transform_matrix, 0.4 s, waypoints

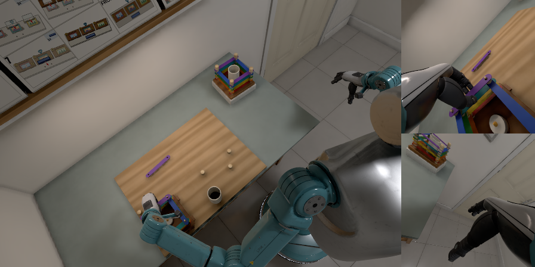R 414 -227 169, 0 0 -100, 100 0 0, 96, tips 15 -12 123, 21 106 124, 4 106 125. L 231 682 118, 4 1 -100, -96 -28 -4, 15, tips 15 -32 124, 21 -63 125, 4 -62 125. Base. Camera -4 452 1070, 45 -4 -89, -31 -94 -12
right matrix: 0.000 1.000 -0.002 0.414 1.000 0.000 0.000 -0.227 0.000 -0.002 -1.000 0.169; gripper: 0.096; thumb: 0.015 -0.012 0.123; index: 0.021 0.106 0.124; middle: 0.004 0.106 0.125
left matrix: 0.285 -0.958 0.036 0.231 -0.959 -0.285 0.015 0.682 -0.004 -0.039 -0.999 0.118; gripper: 0.015; thumb: 0.015 -0.032 0.124; index: 0.021 -0.063 0.125; middle: 0.004 -0.062 0.125
base: 0.000 0.000 0.000

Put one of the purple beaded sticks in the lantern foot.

right matrix: 0.000 1.000 0.000 0.414 1.000 0.000 0.000 -0.227 0.000 0.000 -1.000 0.169
left matrix: 0.285 -0.958 0.036 0.232 -0.958 -0.285 0.015 0.682 -0.004 -0.039 -0.999 0.117; gripper: 0.012; thumb: 0.015 -0.034 0.124; index: 0.021 -0.062 0.125; middle: 0.004 -0.061 0.125
